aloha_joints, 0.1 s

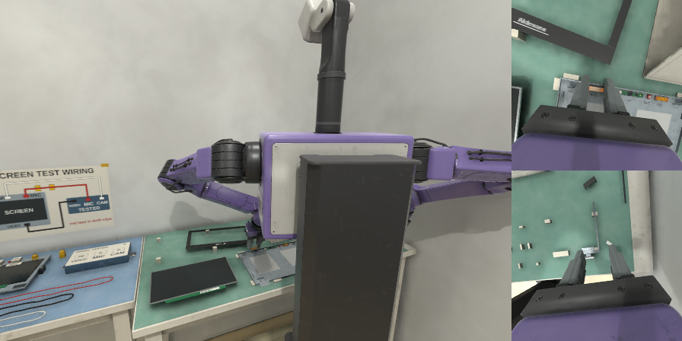R joints 86 109 60 128 56 44 -8, 362 -401 75, 40 16 -90, 37 -93 0, 44. L joints 72 48 62 132 -3 98 89, 357 167 35, 42 14 -89, 33 -95 0, 29. Torso joints 819. Base. Camera -531 214 538, 98 -6 -21, -6 -100 1
[1.262, 0.846, 1.078, 2.307, -0.055, 1.707, 1.560, 0.31, 1.503, 1.903, 1.052, 2.239, 0.972, 0.775, -0.141, 0.47, 0.819, 0.000, 0.000, 0.000]

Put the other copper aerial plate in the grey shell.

[1.255, 0.846, 1.076, 2.301, -0.060, 1.699, 1.565, 0.27, 1.502, 1.903, 1.052, 2.240, 0.972, 0.775, -0.141, 0.47, 0.819, 0.000, 0.000, 0.000]
